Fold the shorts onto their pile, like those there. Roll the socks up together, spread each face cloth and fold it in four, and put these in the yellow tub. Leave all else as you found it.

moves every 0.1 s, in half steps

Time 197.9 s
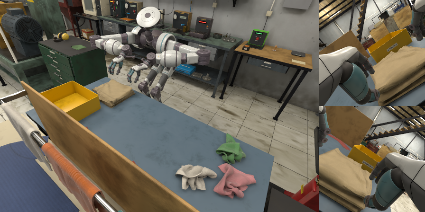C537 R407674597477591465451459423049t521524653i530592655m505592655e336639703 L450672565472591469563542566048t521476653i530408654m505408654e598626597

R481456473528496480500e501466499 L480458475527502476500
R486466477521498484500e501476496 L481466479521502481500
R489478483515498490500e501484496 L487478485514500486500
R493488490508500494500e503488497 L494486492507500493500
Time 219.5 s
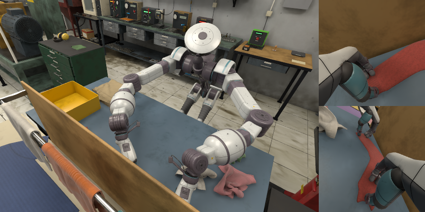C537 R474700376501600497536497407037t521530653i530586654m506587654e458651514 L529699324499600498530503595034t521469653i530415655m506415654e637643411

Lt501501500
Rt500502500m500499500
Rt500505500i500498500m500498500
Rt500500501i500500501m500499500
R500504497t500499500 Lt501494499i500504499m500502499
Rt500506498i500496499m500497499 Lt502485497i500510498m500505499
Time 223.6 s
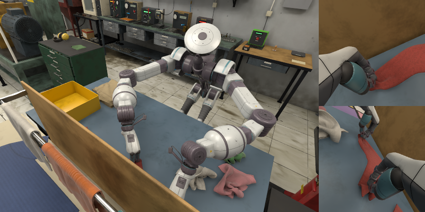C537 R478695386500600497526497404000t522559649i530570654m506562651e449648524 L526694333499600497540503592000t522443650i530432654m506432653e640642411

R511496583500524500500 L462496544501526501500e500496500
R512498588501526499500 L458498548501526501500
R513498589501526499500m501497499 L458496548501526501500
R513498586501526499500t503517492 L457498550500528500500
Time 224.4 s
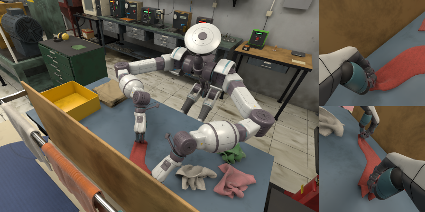C537 R484694421499600497489497401000t522559649i531569654m506561651e434646551 L509693354498600498571503570000t522443650i530433654m506432653e638642411

R525500578501526499500 L457502564500528500500
R528500580503528500500 L455500568501530501500
R528502583503530500500 L453502571503530500500
R530504583503532500500e492498526 L453502574503530500500e479502499
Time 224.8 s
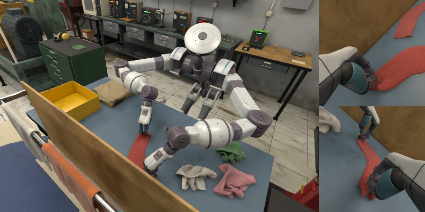C537 R490695438499600496468496405000t522559649i531569654m506561651e431646560 L500694368498600499584502554000t522443650i530433654m506432653e635644411

R530504580503532500500e495496520 L451500575500530500500e479500499
R530502578503530500500e497496511 L455498574500530500500e477502500
R529502573504528501500e499500507 L458502571501530501500e476506499
R527504566504524501500e500502500 L464502563501526501500
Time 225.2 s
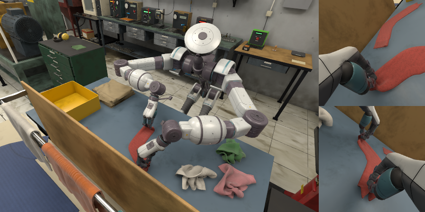C537 R496695454499600496450496414000t522559649i531569654m506561651e430646564 L491694383497600499594503535000t522443650i530433654m506432653e630644411

R526504556503522500500e501502496 L471502555501522501500
R523506548503518500500e501502496 L478502548503518500500
R519506538503514500500 L483504540501514499500
R516508527504510501500 L490506530500510500500
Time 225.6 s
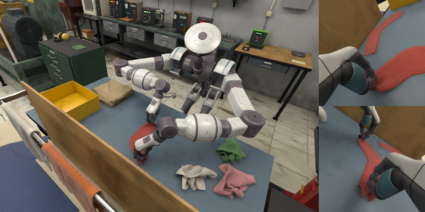C537 R500695463499600497440497420000t522559649i531569654m506561651e430647564 L487694392498600499597502524000t522443650i530433654m506432653e627645411

R513510518 L497510520500506500500
R510514510503502500500 L503514511
R507514507 L501516507501502501500
R504512504 L501514504
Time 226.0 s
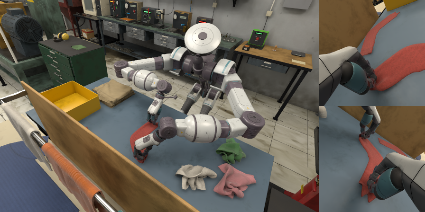C537 R502698465499600498438498421000t522559649i531569654m506561651e430649563 L487696395497600499598503522000t522443650i530433654m506432653e627647411

R501508501 L500508503
hold
R499502501500502500500
L500500500
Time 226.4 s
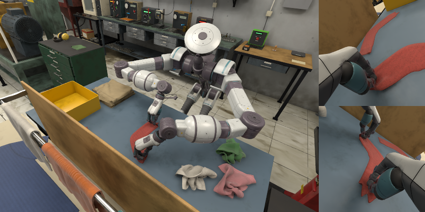C537 R502699465499600498438498422000t522559649i531569654m506561651e430649563 L487697395497600500598503522000t522443650i530433654m506432653e627647412

R500500500
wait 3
Rt502512495i498485494m500500499 Lt502487495i499513495m500505498
Rt500499500i499493497m500505501 Lt501500500i499505498m500501499
Rt499488503i499500500m499509503 Lt500510503i499498500m500497501
Rt499486503i500502500m499509503 Lt500512503i500496500m500496501
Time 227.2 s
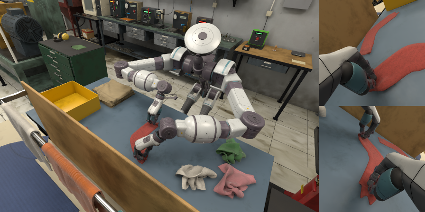C537 R502699465499600498438498422000t521552651i530570654m506568653e430649563 L487698395497600500598503522000t521449651i530431654m506430654e628647412

Rt500489503 Lt500512503i500497501
Rm500503501 Lt500506502i500497501
Rt500496500i500503500m500503500 Lt500504500i500497500m500497500
Rt500497500m500503500
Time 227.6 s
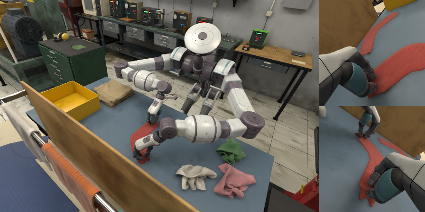C537 R502699465499600498438498422010t521543653i530573654m506573654e430649563 L487698395497600500598503522011t521458653i530427654m506427654e628647412

Lt500501500i500498500
Rt500498500i500502500m500502500 Lt500501500i500498500m500499500
Rt500497500i500503500m500503500 Lt500502500i500497500m500497500
R500498500 L500498500
hold
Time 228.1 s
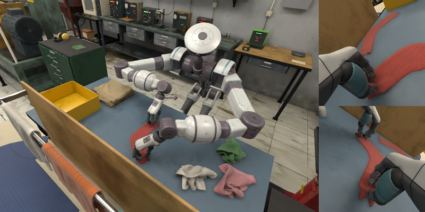C537 R502699465499600498438498422017t521540653i530576654m505577654e430649563 L487697395497600500598503522016t521460653i530424654m506423654e628647412

Rt500498500i500502500m500502500 Lt500502500i500499500m500499500
R500496500t500498500 L500496500t500503500i500498500m500498500
R500492500 L500492500t500502500m500499500
R499484499t500497500i500503500m500503500 L500482500t501503500i500497500m500497500
